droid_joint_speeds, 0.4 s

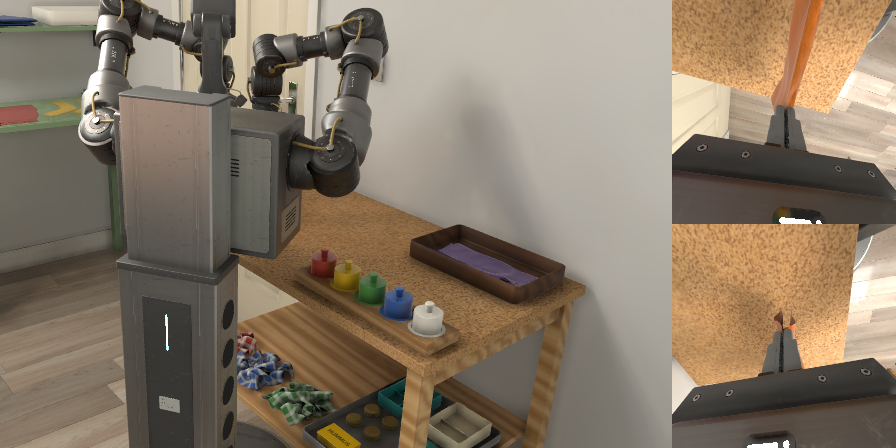R joints 128 2 -97 116 -67 31 -32, 371 -1 175, 0 0 -100, -87 50 0, 2. L joints 133 23 -120 112 -65 33 56, 475 178 175, 0 0 -100, -86 50 0, 2. Torso joints 594. Base. Camera -1259 -586 687, 91 21 -36, 25 -97 6

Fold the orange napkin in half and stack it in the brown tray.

[0.05, 0.25, -0.16, -0.05, -0.06, 0.08, -0.76, 0.95, -0.01, -0.15, 0.13, -0.10, -0.06, 0.06, 0.47, 0.96, 0.000, 0.000, 0.000, 0.000]
